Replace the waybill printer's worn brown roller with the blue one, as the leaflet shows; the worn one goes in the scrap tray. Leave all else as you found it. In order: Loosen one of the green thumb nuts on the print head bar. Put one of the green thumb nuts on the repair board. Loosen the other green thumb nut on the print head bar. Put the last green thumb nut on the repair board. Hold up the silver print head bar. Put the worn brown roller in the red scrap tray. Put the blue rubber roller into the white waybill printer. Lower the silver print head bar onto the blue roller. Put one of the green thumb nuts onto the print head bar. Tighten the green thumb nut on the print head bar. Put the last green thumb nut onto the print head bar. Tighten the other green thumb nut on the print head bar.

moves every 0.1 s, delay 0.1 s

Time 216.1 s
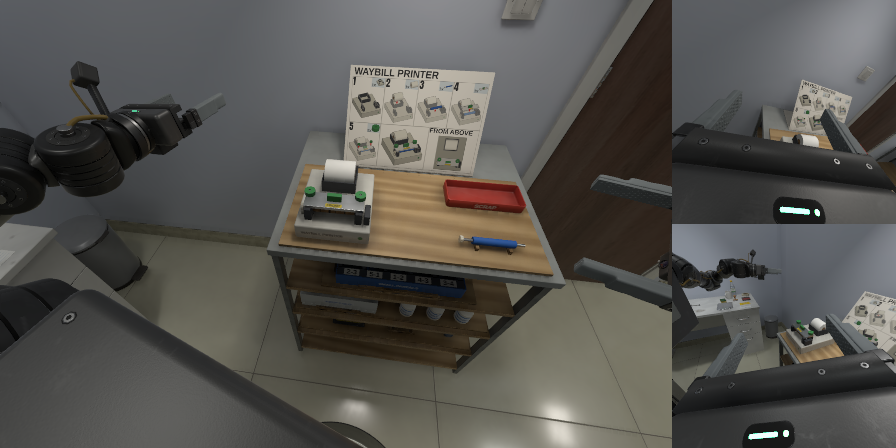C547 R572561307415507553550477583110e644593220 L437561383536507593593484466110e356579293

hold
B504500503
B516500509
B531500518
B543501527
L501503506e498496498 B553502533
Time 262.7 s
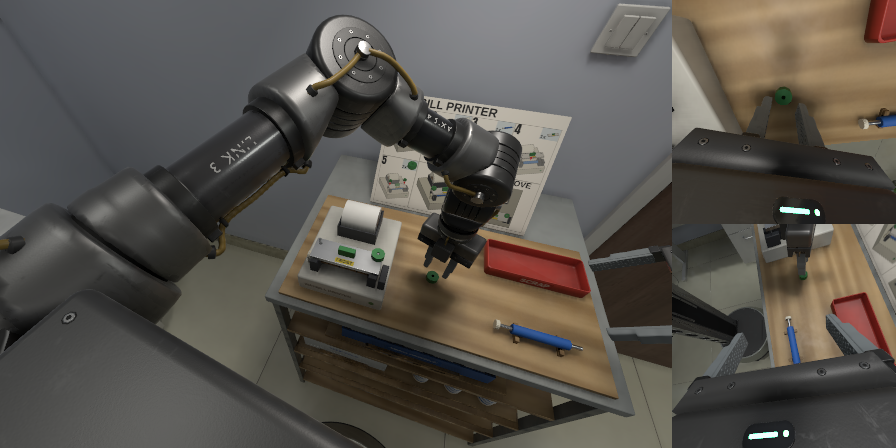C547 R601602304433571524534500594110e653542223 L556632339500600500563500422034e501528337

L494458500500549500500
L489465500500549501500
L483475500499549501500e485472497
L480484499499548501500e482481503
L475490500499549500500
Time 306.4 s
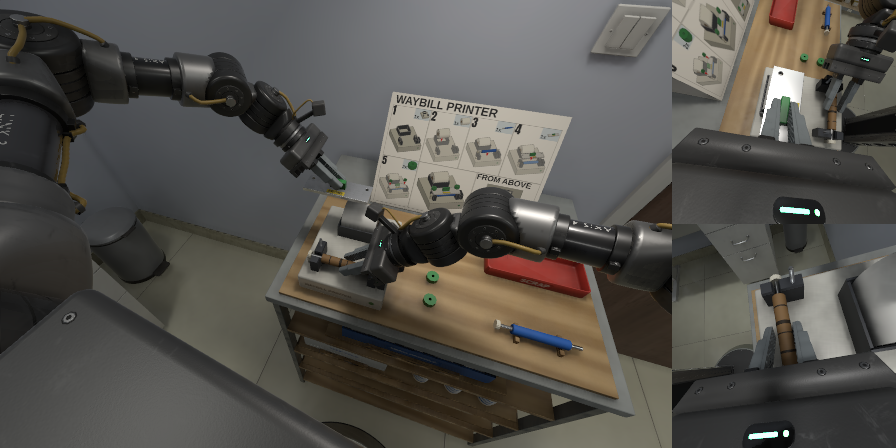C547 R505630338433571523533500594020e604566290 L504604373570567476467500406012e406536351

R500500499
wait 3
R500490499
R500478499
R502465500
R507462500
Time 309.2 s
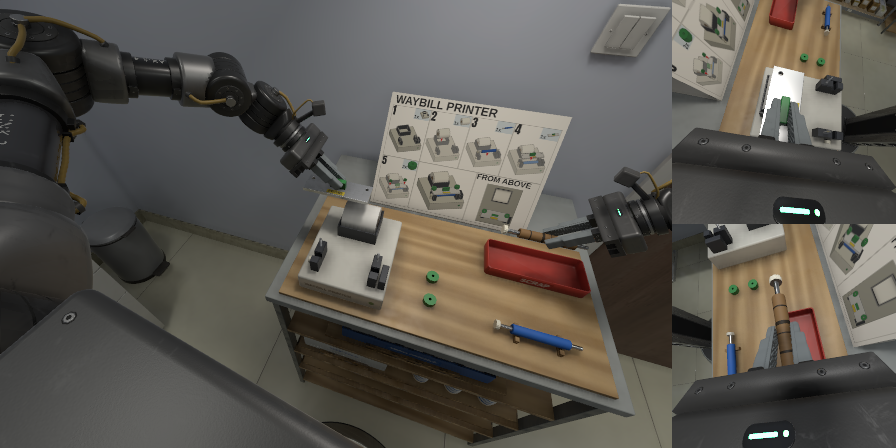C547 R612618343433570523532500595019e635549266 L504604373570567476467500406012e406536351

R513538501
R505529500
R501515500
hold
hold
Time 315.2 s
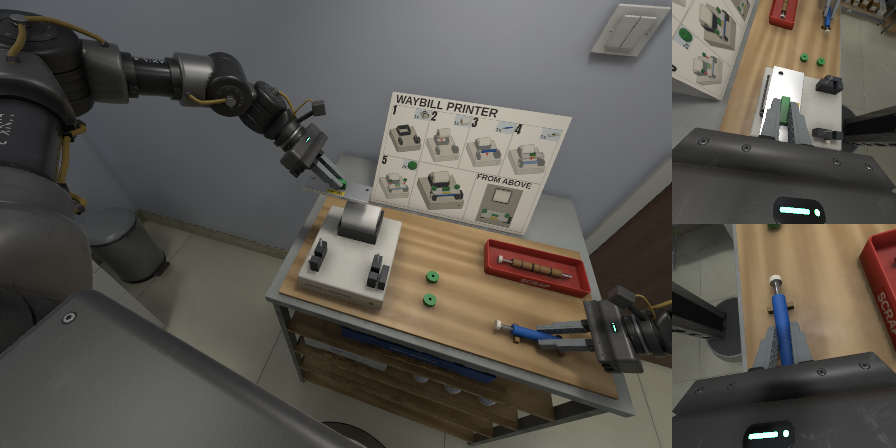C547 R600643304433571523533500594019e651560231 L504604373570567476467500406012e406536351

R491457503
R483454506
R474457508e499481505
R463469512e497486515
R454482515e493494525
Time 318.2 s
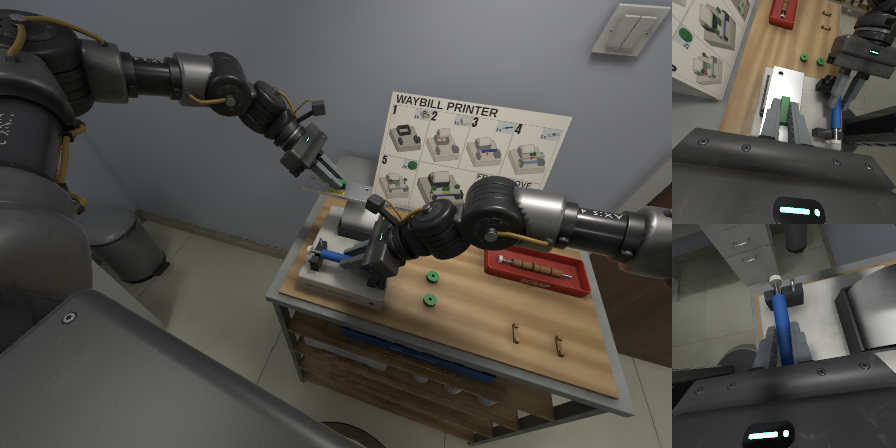C547 R505626338433571523533500595019e603560291 L504604373570567476467500406012e406536351

R500510499
R500506499
hold
hold
R500502500500500500517
hold
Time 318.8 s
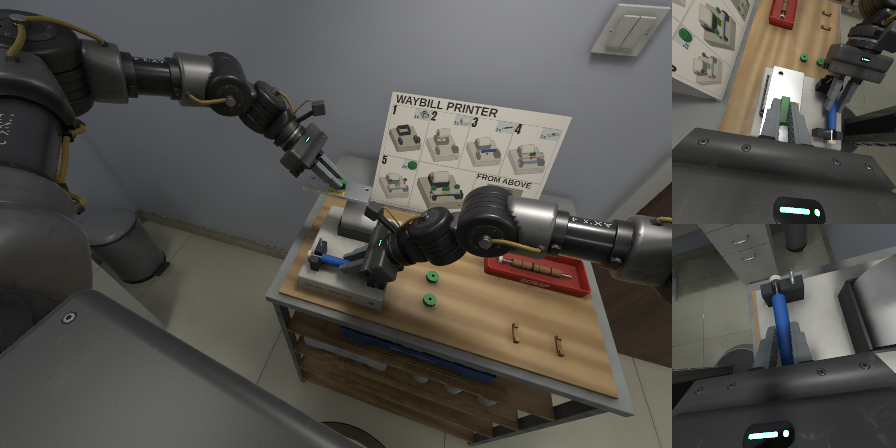C547 R505629338433571523533500595019e603563291 L504604373570567476467500406012e406536352

hold
R500500500
R501498499
R505490498
R511480496
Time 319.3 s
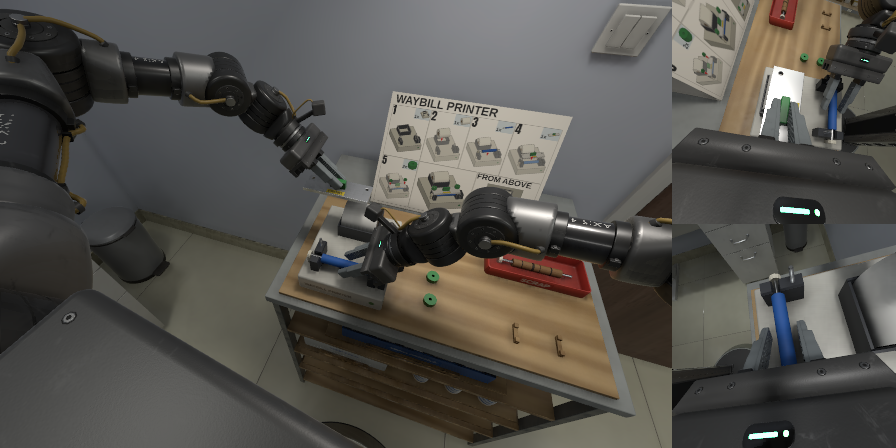C547 R505630338433571523533500595036e604562291 L504604373570567476467500406012e406536351

R520470493
R528466491
R537471488
R544480485 L501499498
R549487484 L502500489
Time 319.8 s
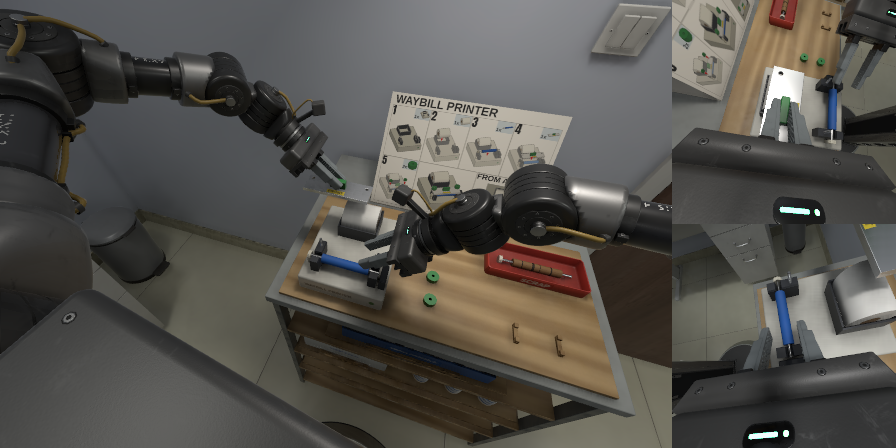C547 R517616334433571523533500594036e615553285 L504604373570567476467500406012e406536351

R550491484e537488467 L503500477
R550493483 L505501463
R549493483 L506501452
R550494483 L507501447
R550494484 L507502449
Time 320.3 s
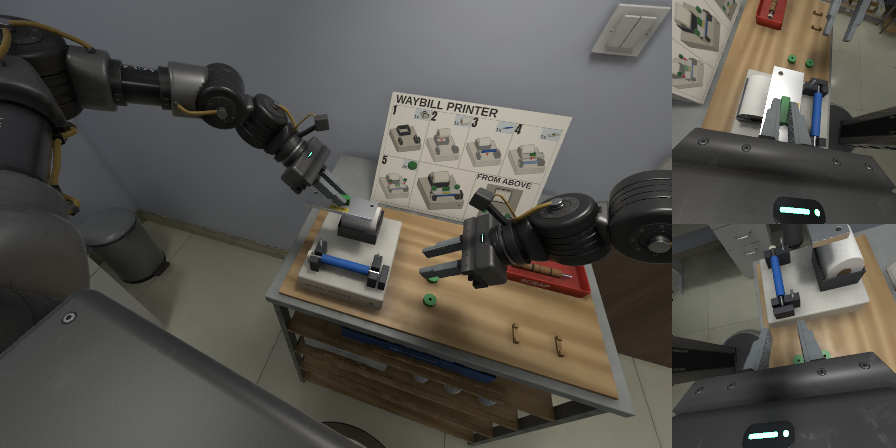C547 R543611325433571523533500594036e634548266 L506605359570567476467500406012e402537350

R550494484 L506509459
R550494484 L504517471e503507503
R549493485 L501520486
R550493485 L500521495
R550493484e514491464 L500513499
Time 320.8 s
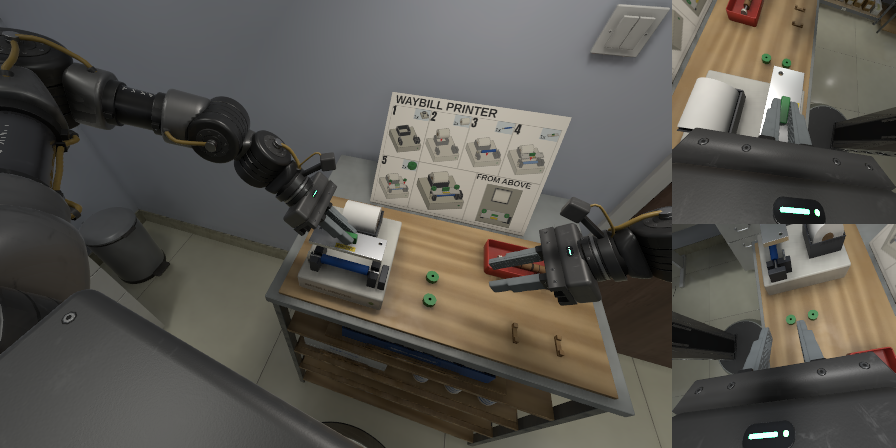C547 R572607315433571523533500594036e648545241 L508613340570567476467500406012e402542351

R549494484e510491468
R547494485e509494471
R544494485e506494475
R537495489
R526497492 L499500500
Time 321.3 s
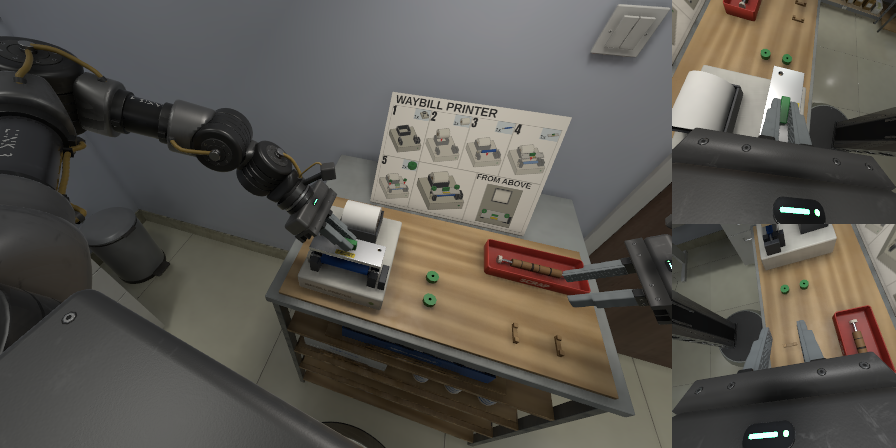C547 R595604308433570523533500594036e652541228 L508615340570567476467500406012e402542351

R513498496
hold
hold
hold
L500502500
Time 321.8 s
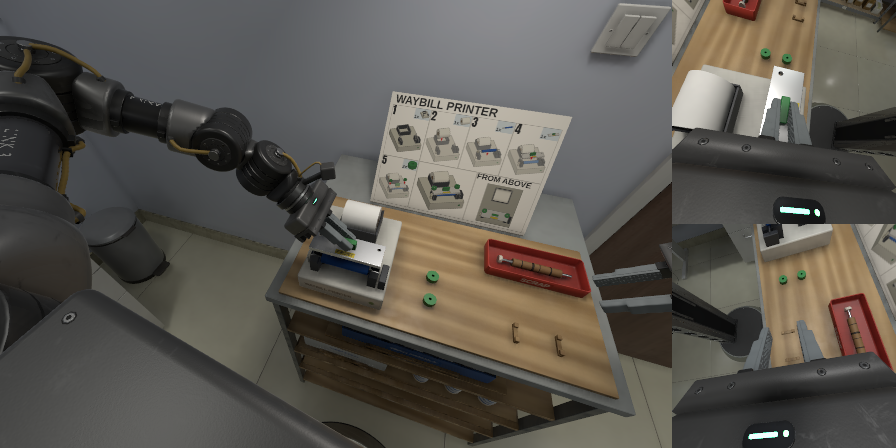C547 R602603305433571523533500595036e652540225 L508615340570567476467500406012e402542351

L500504500
L500506500
L500506501
hold
hold
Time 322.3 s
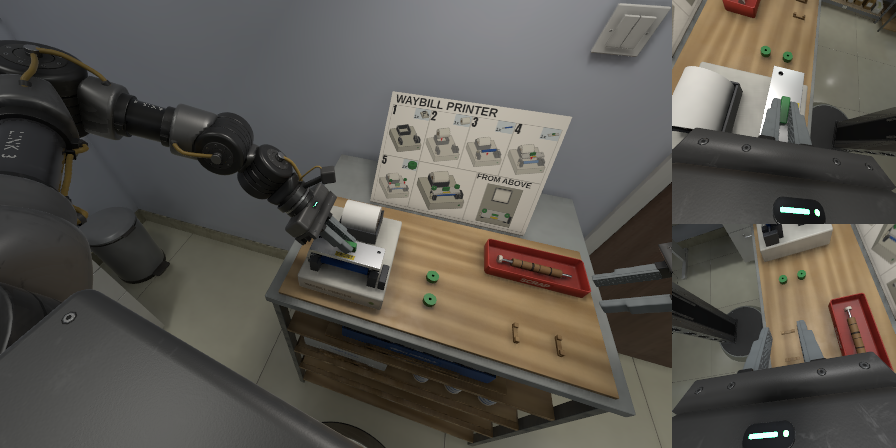C547 R602603305433571523533500595036e652540225 L508617340570567476467500406012e402544351

hold
L500504499
L500510499
L499512500
L499511500
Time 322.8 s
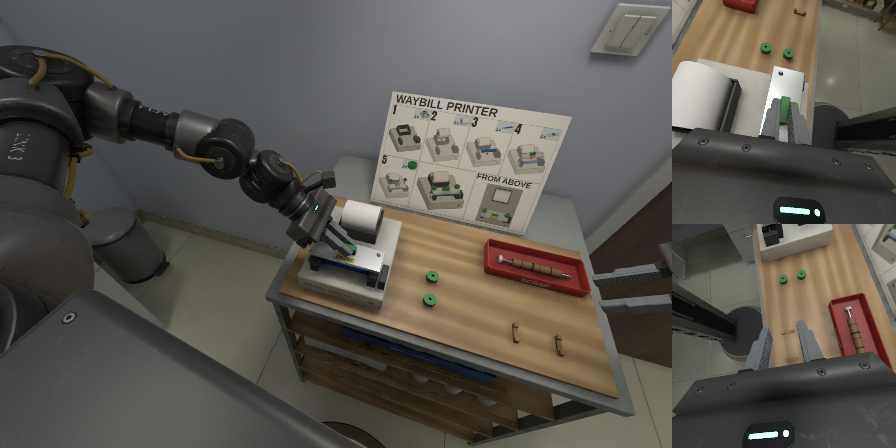C547 R602603305433571523533500595036e652540225 L508620340570567475467500406012e403545351

hold
L500502500500499500500
hold
hold
L500502500500500500518
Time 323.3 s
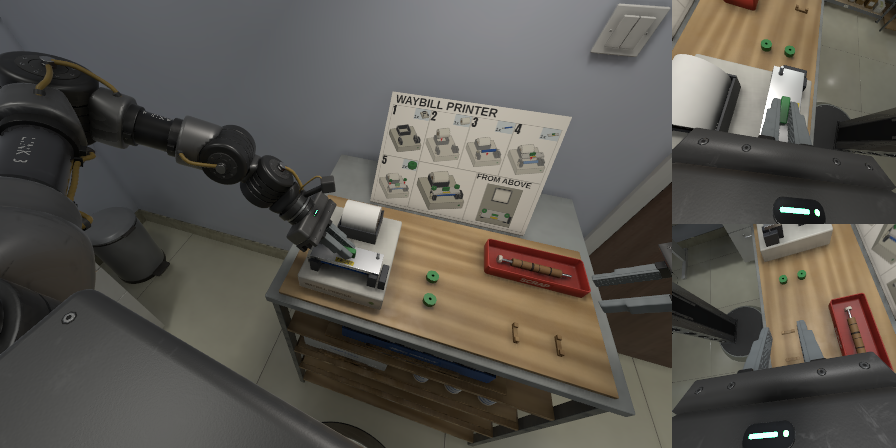C547 R602603305433571523533500595036e652540225 L508622340570567476467500405012e403547352

hold
hold
hold
L500498500
L500489500e499491499
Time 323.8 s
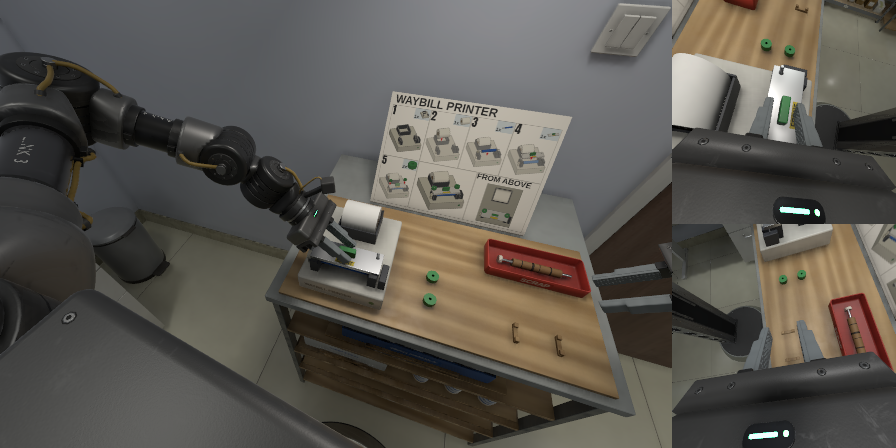C547 R602603305433571523533500595036e652540225 L508622340570567476467500405030e403547352

L501478500500500500506e498484498
L504471498499499502500
L509470496497496505500
L518481494493489511500
L526493491488482517500
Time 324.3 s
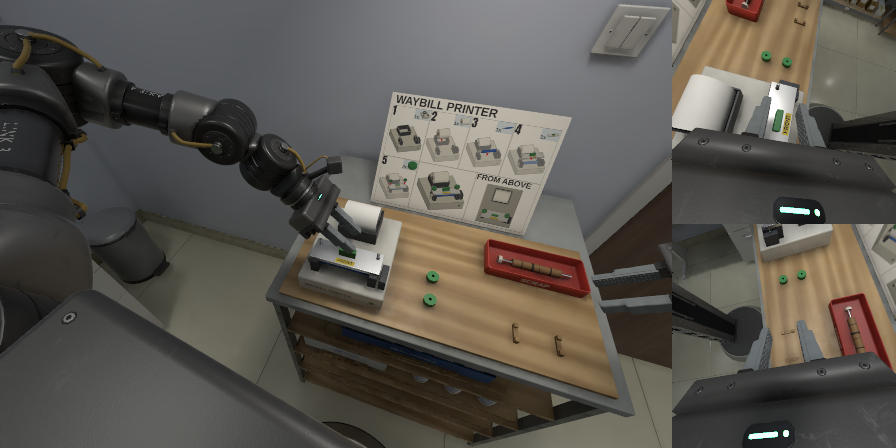C547 R602603305433571523533500595036e652540225 L511611339568570477472496404036e404539351

L530500490487479520500
L532502489488477521500e567471511
L532502489489476520500e570471505
L531501488491474520500
L531501488492473519500
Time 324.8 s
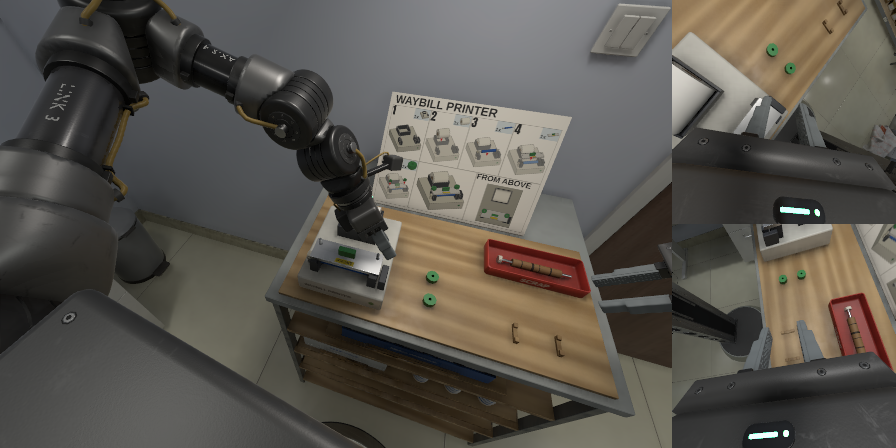C547 R602603305433571523533500595036e652540225 L528611333545588485524472407036e442523356

L531502488494473518500
L530502489495473518500
L529502490496473517500
L526505491498472517500
L522510492500472516500
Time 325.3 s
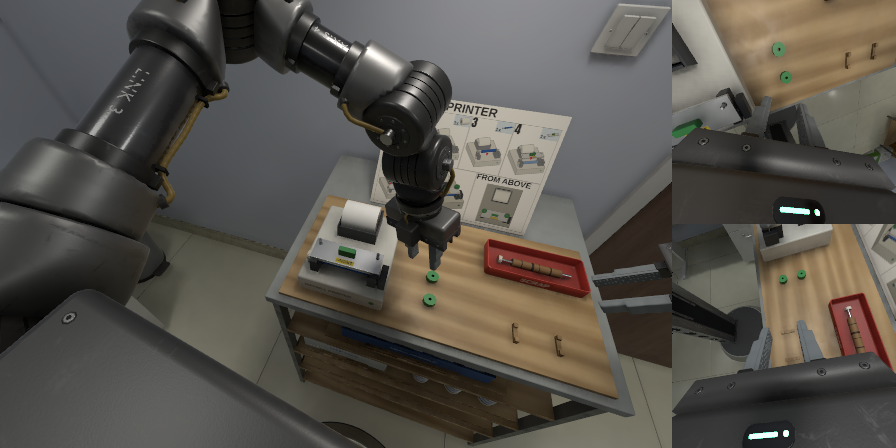C547 R602603305433571523533500595036e652540225 L543612328522597492569479431036e470517350

L519517493501476513500e550506478
L516524494502482510500
L511535496502486507500
L506543498501489505500
L501539500501492504500
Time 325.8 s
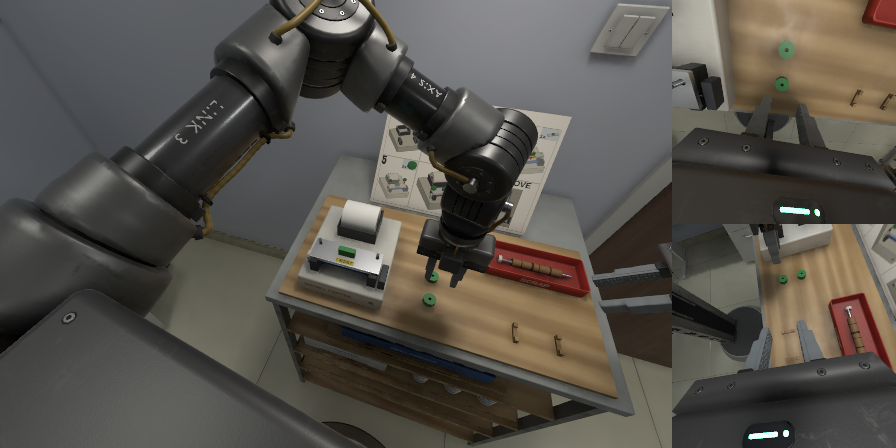C547 R602603306433571523533500595036e652540225 L551625324503600499592496461036e495523340

L499529500501494503500
L499515500
hold
hold
hold
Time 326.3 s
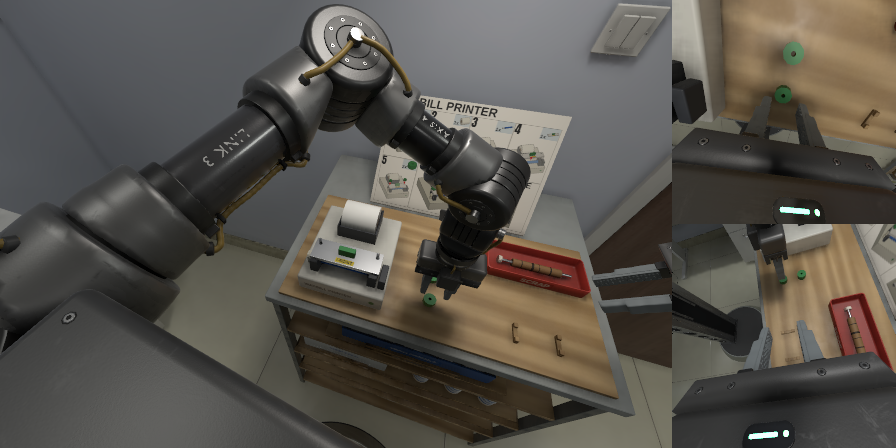C547 R602603305433571523533500595036e652540225 L551636324500600500595500467036e501533339

L500506500
L500513500
L500519500
L500521501
L499520500
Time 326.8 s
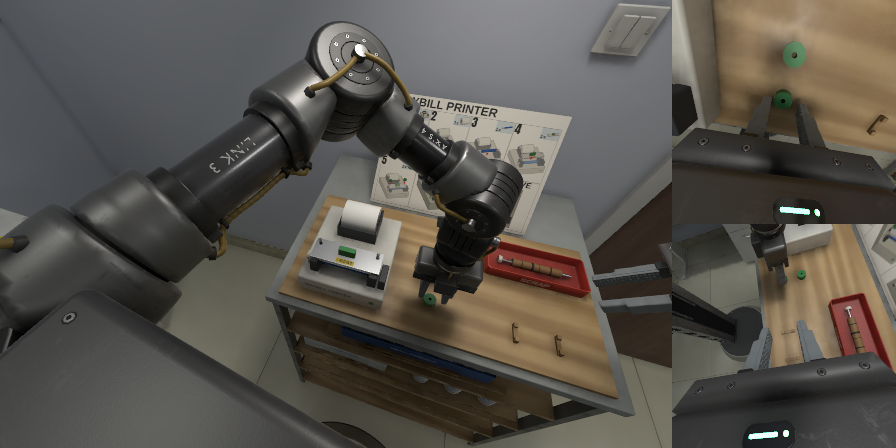C547 R602603305433571523533500595036e652540225 L551642324500600500594500467036e502537339

L499515500
L500508500
hold
hold
L499500500500500500478
hold
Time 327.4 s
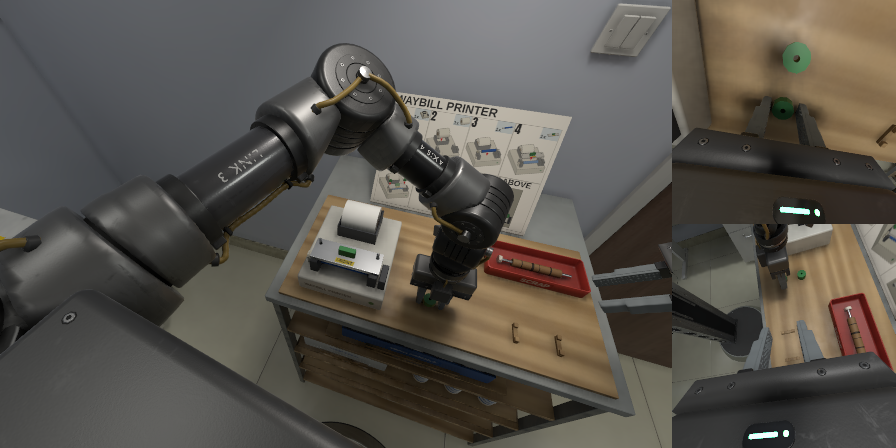C547 R602603305433571523533500595036e652540225 L551647324500600500594500467036e503542339

hold
hold
hold
hold
L500489500500497500500
L500477500500493500500e498482499
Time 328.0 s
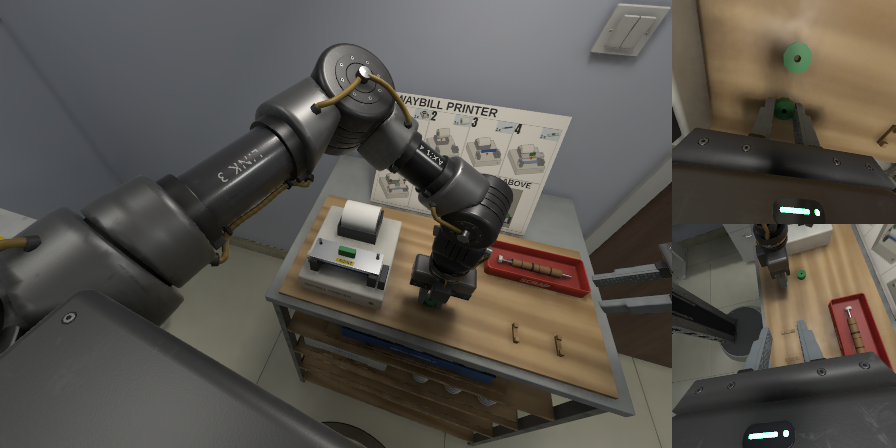C547 R602603305433571523533500595036e652540225 L551647324500600500595500468026e502541339

L500465500500490500500
L499456500500487500500
L497451501500484500500
L494453502500483500500
L490461505500481501500
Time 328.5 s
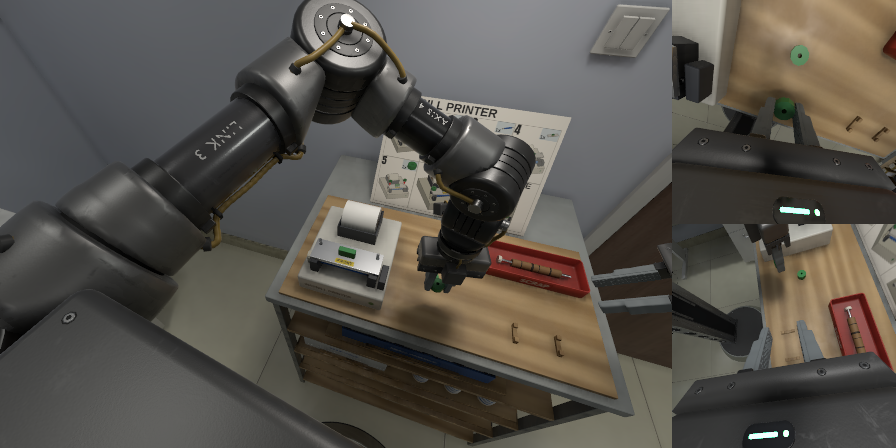C547 R602603305433571523533500595036e652540225 L551628325501600500599500487026e498529340

L487472506500477501500
L485482507499466500500e483491507
L483487509500456500500
L481491509500452500500
L478495510500450500500e478501512
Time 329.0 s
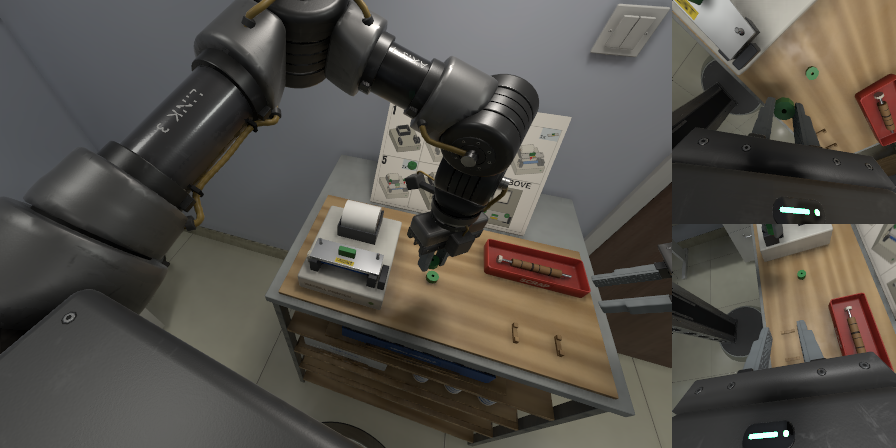C547 R602603305433571523533500595036e652540225 L543613329500600501587499549026e486522345

L475498511499451500500e477495509
L474499512499451500500e476496509
L473499513500450501500
L474500513500451501500e475501510
L476503511500452500500e477497507
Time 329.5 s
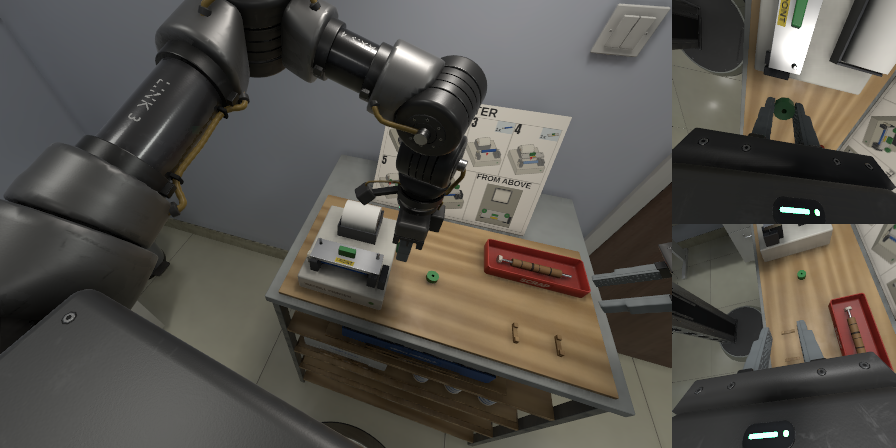C547 R602603305433571523533500595036e652540225 L531612334500600500523500597026e476521350

L480507509500455500500e481503507
L487513506500463500500e488510507
L494516503500474500500
L498512501500486500500
hold
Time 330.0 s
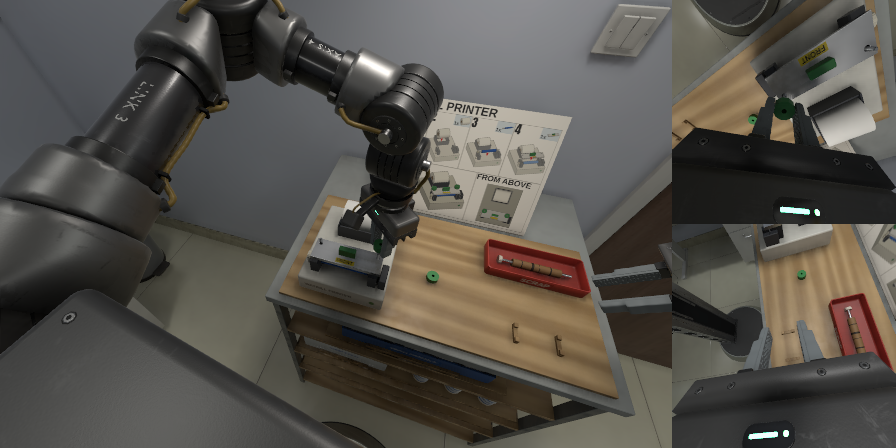C547 R602603305433571523533500595036e652540225 L522618339500600500450500587026e468525353

hold
L500499499500500500500
hold
L500500500
L499503500
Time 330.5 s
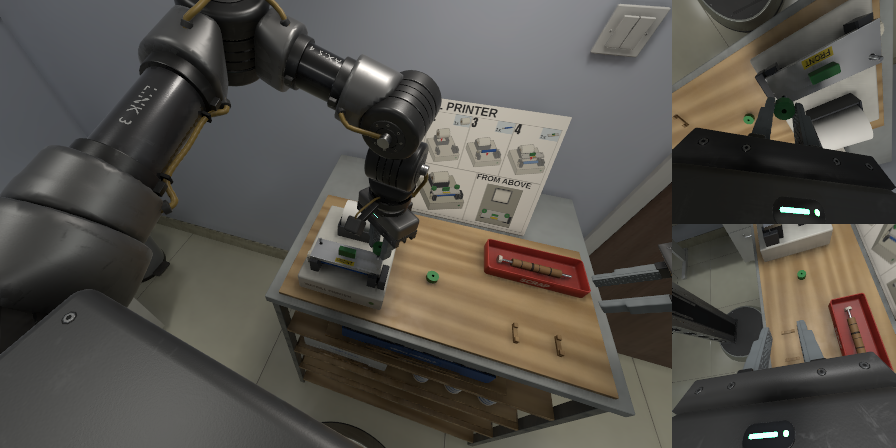C547 R602603305433571523533500595036e652540225 L522618339500600500449500586026e468525354

L499505499
L499506499
L500506500
hold
hold
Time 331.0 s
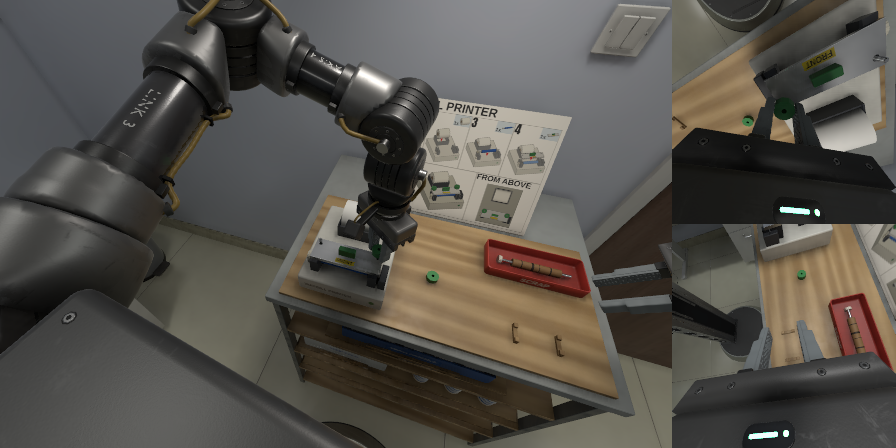C547 R602603305433571523533500595036e652540225 L522621339500600500449500586026e468527354

hold
hold
L500504500
L500508500500504500500
L500506500500523500500
L500502500500544500500e502494498
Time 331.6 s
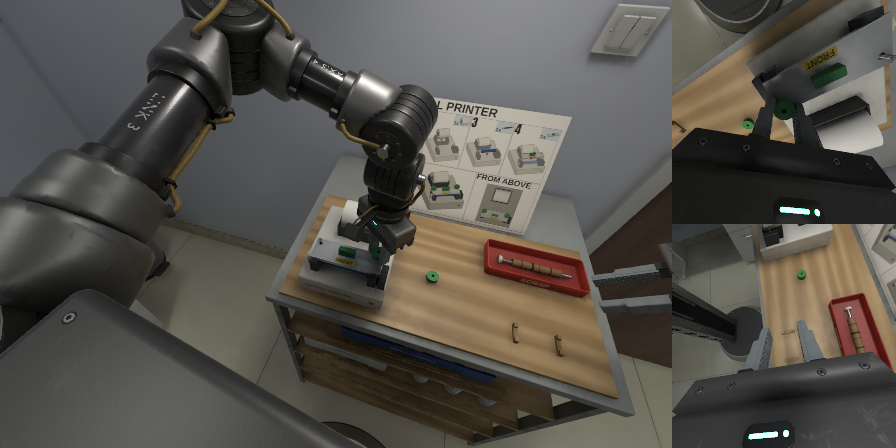C547 R602603305433571523533500595036e652540225 L522623339500600500454500589026e469528354

L499501500500554500500
L499501500500557500500
L499501500500557500500e503491496
L499501500500556500500
L499501500500556500500
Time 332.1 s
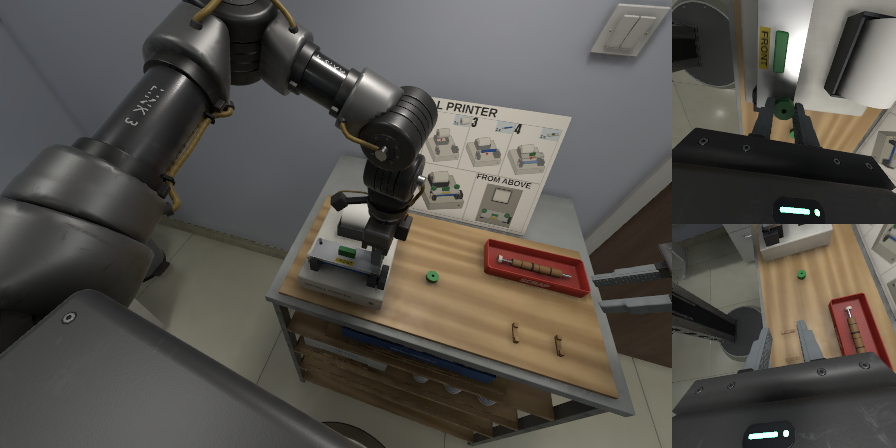C547 R602603305433571523533500595036e652540225 L522623339500600500550500587026e470525353

L499501501500557500500e504492496
L500501501500558500500
L500501501500557500500
L500501501500557500500e503491496
L500501501500557500500
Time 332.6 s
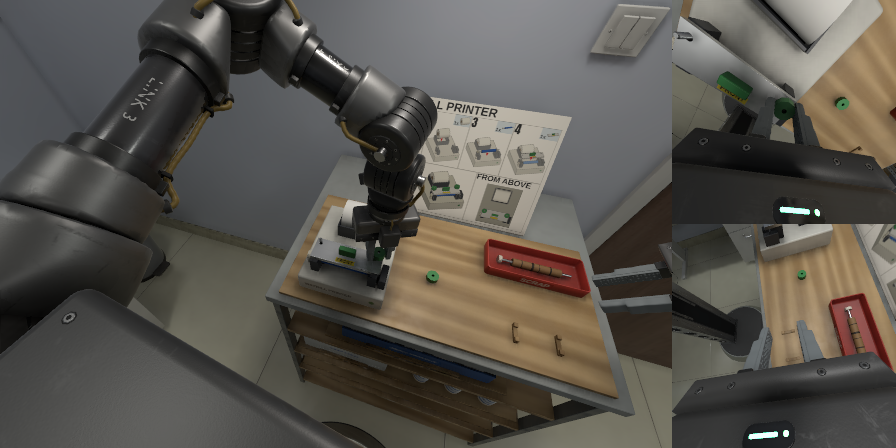C547 R602603306433571523533500595036e652540225 L522623339500600500600500500026e472521351

L500501501500556500500
L500501501500556500500e505491495
L501501501500557500500
L501501501500557500500e503497498
L501501501500557500500e499502501
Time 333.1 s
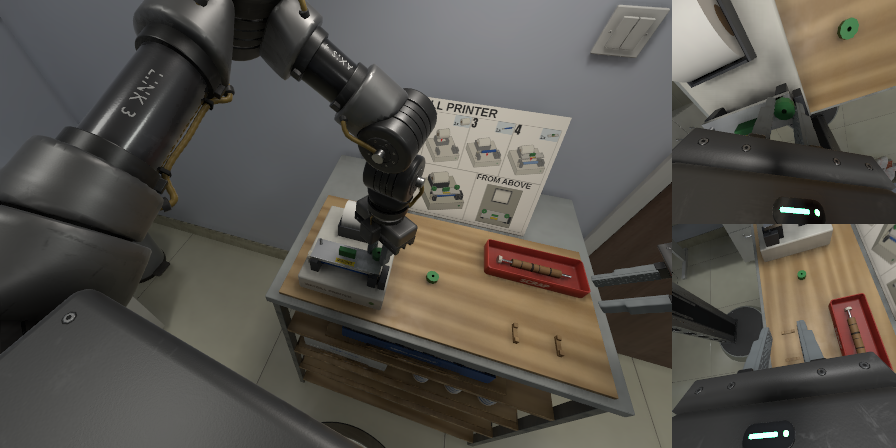C547 R602603306433571523533500595036e652540225 L522623339500600500551500414026e474516349

L501501501500557500500
L501501500500556500500e501500500
L501501500500557499500e500502501
L501501500500557499500
L501501500500556500500
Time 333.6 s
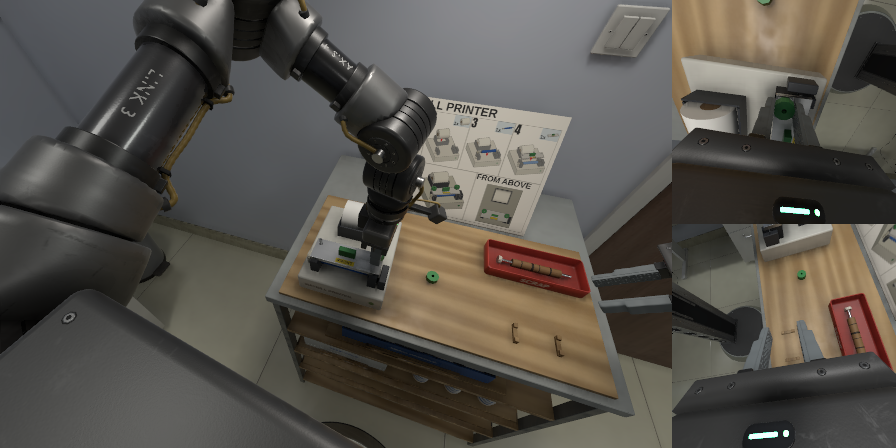C547 R602603305433571523533500595036e652540225 L522623339500600500441500419026e474516348

L501501500500557500500e500503501
L501501500500557500500
L501501500500557500500
L501501499500553500500
L501501499500533500500
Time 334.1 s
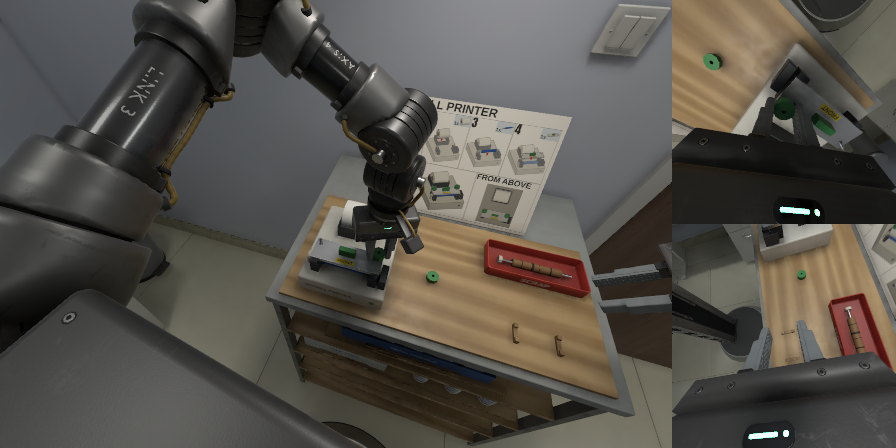C547 R602603305433571523533500595036e652540225 L522623339500600501400500508026e475514347

L500501499499513500500
hold
hold
L500501499500499500510
L500501499500499500508
hold
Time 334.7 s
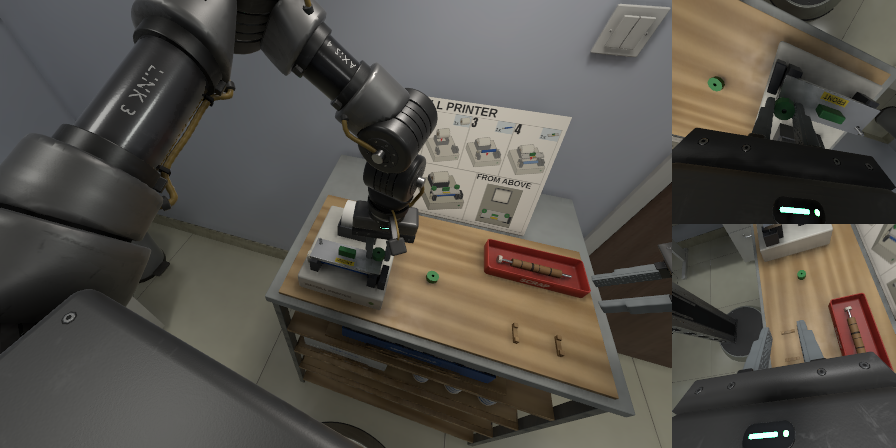C547 R602603305433571523533500595036e652540225 L522623339500600500402500519026e475514347

hold
L500499500500496500500
L500499500500477500500
L500500501500456500500
L500500500500445499500
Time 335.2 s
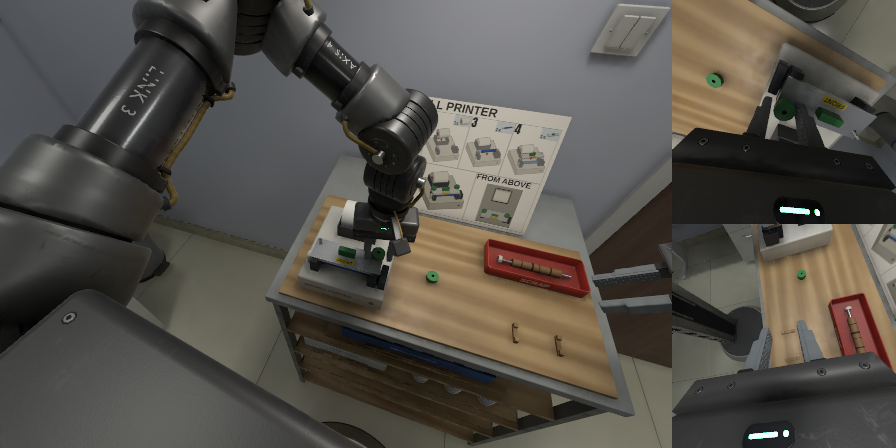C547 R602603305433571523533500595036e652540225 L522623339499600500400499506034e475515347

L500500500500444500500e496506504
L500500500500443500500
L500500500500443500500
L499500500500444500500
L500499500500444500500e497506503
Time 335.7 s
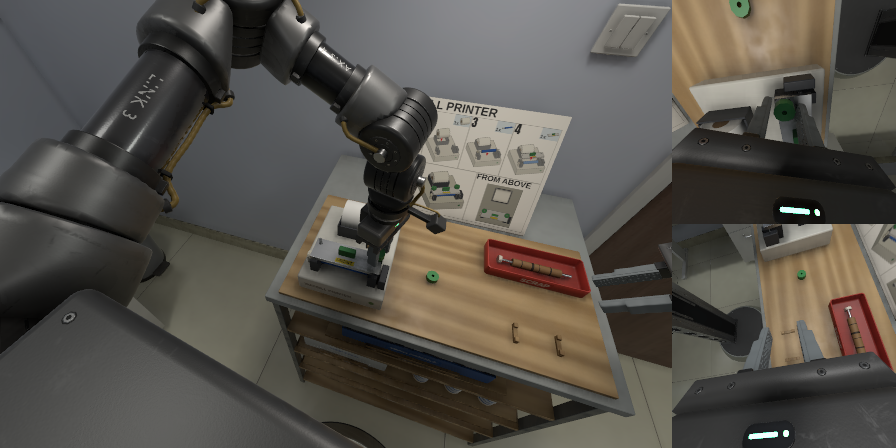C547 R602603305433571523533500595036e652540225 L522623339500600500453500412034e471520351

L500500500500443500500
L500500500501443500500
L500500499500444500500
L500500499500443500500e498507503
L500500500500444500500
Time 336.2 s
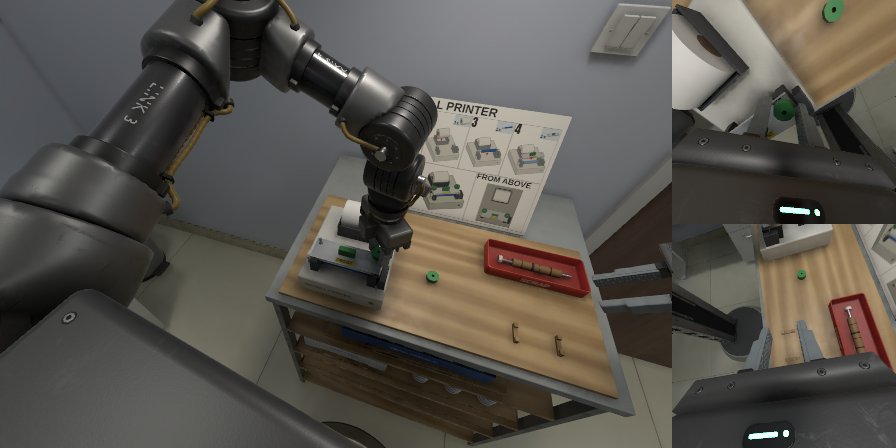C547 R602603305433571523533500595036e652540225 L522623339500600500544500410034e470524353

L500500500500444500500
L499500500500443501500
L500500500500443501500e500506502
L500500500500443500500
L500500500500444500500
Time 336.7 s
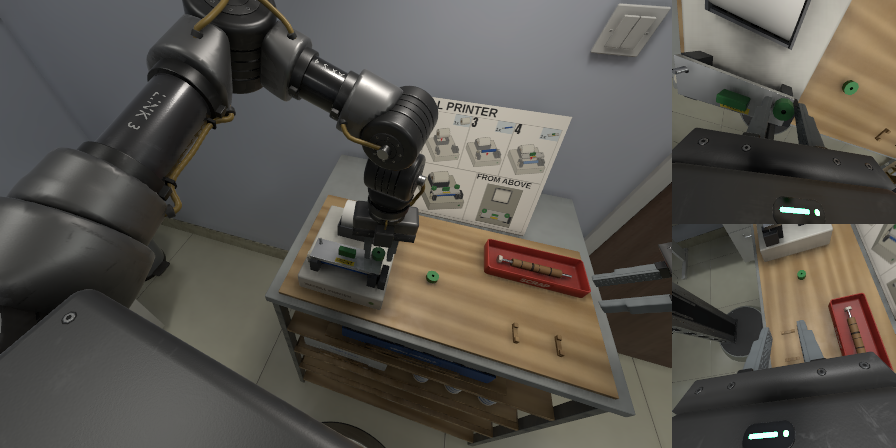C547 R602603305433571523533500595036e652540225 L522623339500600500600500493034e469528354

L499500500500443500500e498506502
L500500500500443500500e500495499
L500499500500444500500
L500499499500443500500e500502500
L500500500500443500500
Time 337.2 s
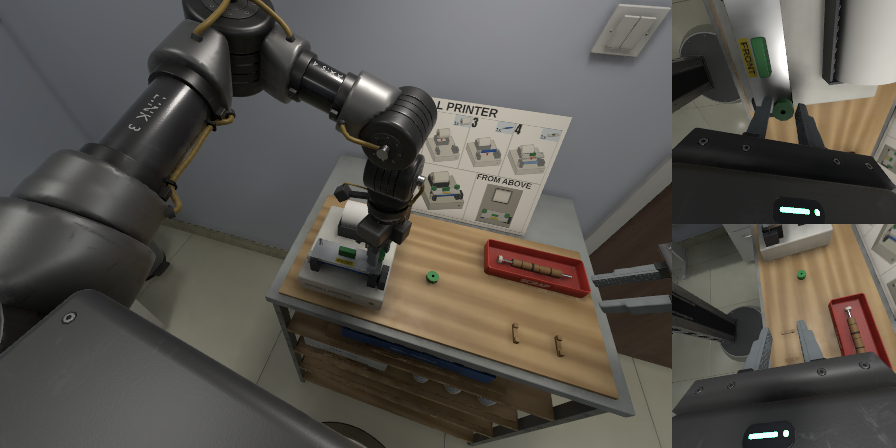C547 R602603305433571523533500595036e652540225 L522623339500600500547500588034e468530355

L500500500500444500500e501496499
L500500500500443500500
L500499500500447500500e500500500
L500500500500466500500
L500500500500487500500
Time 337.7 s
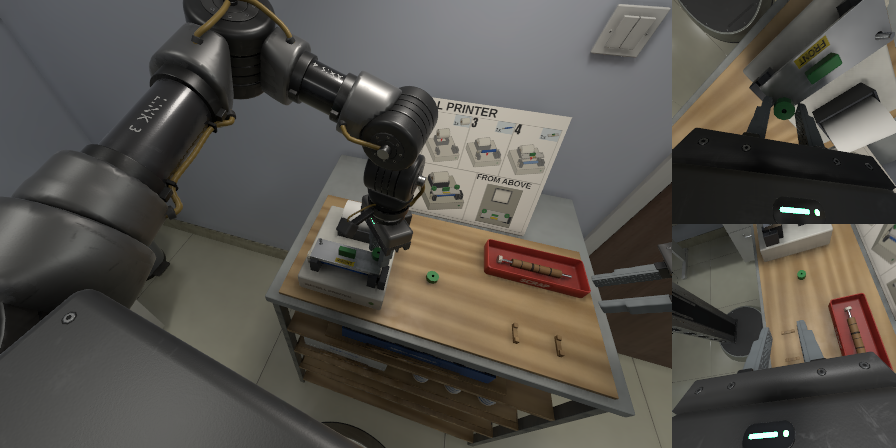C547 R602603305433571523533500595036e652540225 L522623339500600500459500591034e469530355

hold
L499500500500500500480
hold
hold
L500500500
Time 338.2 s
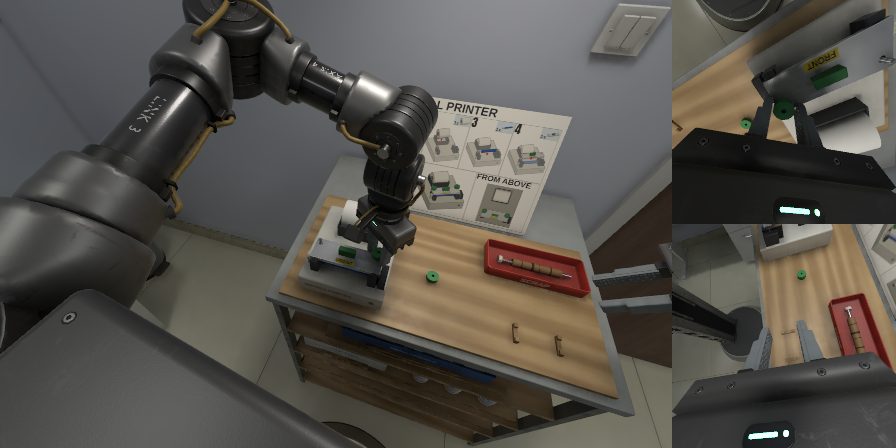C547 R602603305433571523533500595036e652540225 L522623339500600500448500586026e468530355

L500500500500504500500
L500500500500524500500
L500500500500544500500
L500500500500554500500e503491497
L500500500500557500500
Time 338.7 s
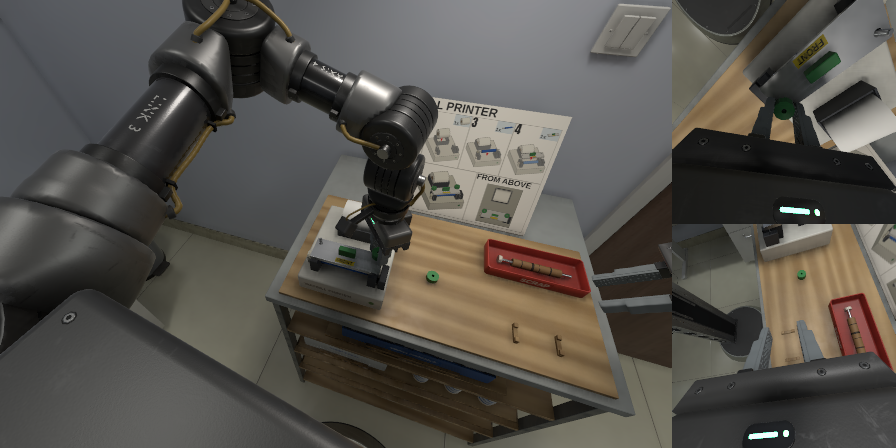C547 R602603305433571523533500595036e652540225 L522623339500600500479500598026e469529355

L500500500500557500500
L500500500500556500500e503491496
L500500501500557500500
L500500501500557500500
L500500501500557500500e504491496
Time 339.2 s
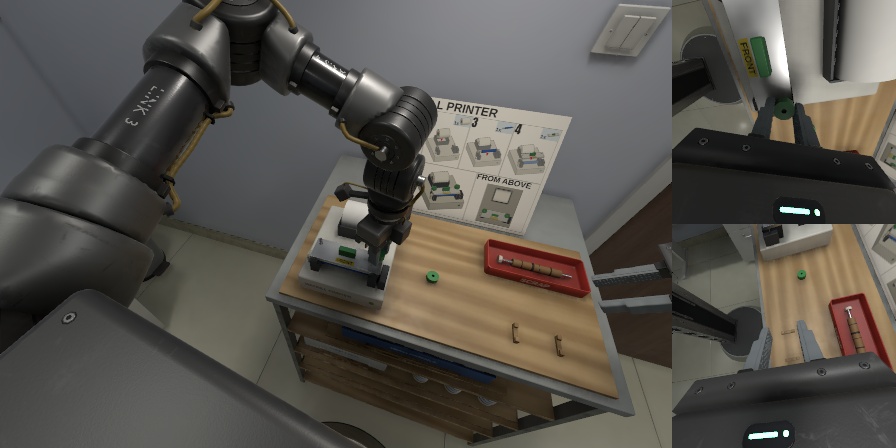C547 R602603305433571523533500595036e652540225 L522623339500600500574500567026e470524353

L500500501500557500500
L500500501500557500500
L500500501500557500500
L500500501500557500500e505490494
L501500501500556500500
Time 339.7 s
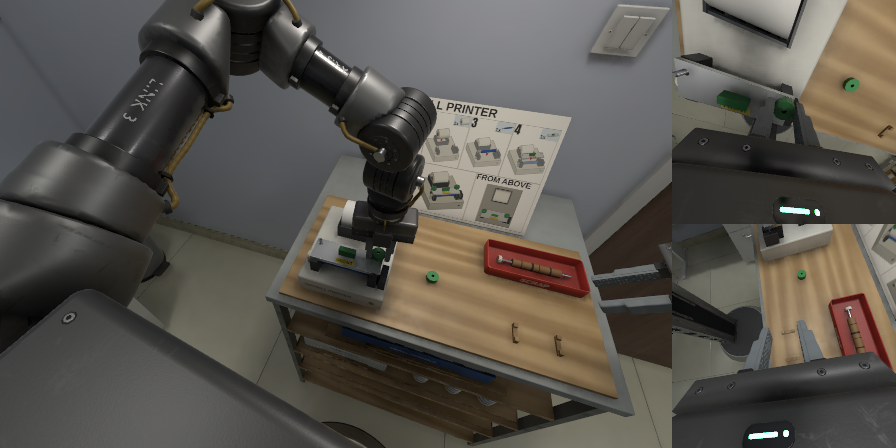C547 R602603305433571523533500595036e652541225 L522623339500600500592500460026e472519350

L501500501500557500500
L501500501500557500500
L501500501500557500500e505491495
L501500501500556500500e502497499
L501500500500557500500
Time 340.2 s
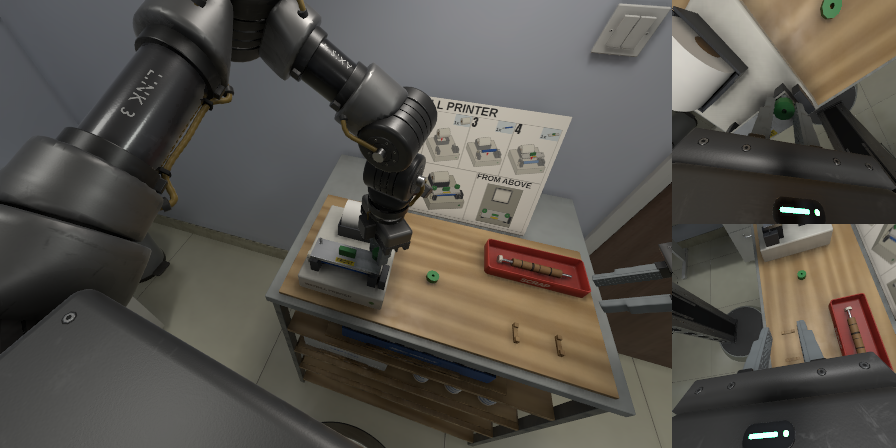C547 R602603305433571523533500595036e652540225 L522623339500600500521500402026e474516348

L501500500500557500500
L501500500500557499500e500499499
L501500500500557499500e498504502
L501500500500557500500
L501500500500557500500e499501501
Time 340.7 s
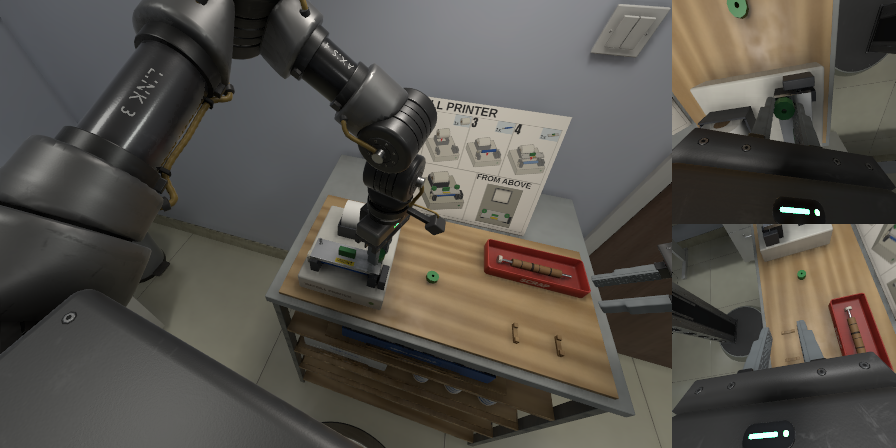C547 R602603305433571523533500595036e652540225 L522623339500600500419500441026e474516348

L501500500500557500500
L501500500500553500500
L501500500500533500500
hold
hold
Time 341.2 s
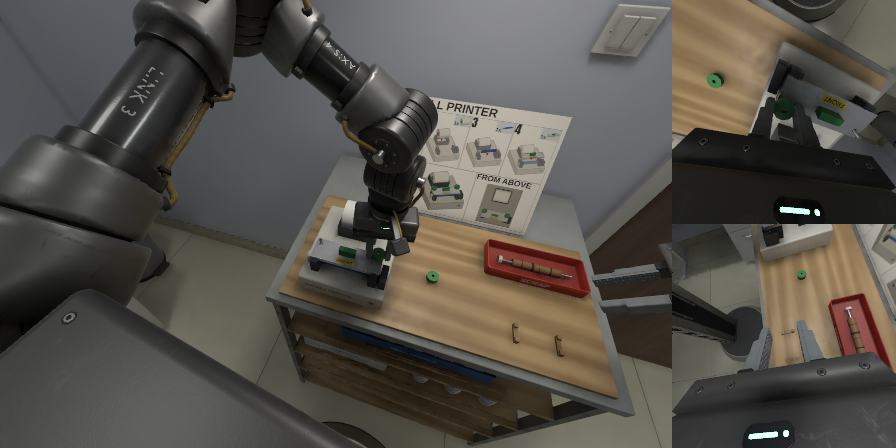C547 R602603305433571523533500595036e652540225 L522623339500600500402500518026e475515347

L500500500500500500500
hold
L500500500500500500510
L500500500500500500508
hold
hold
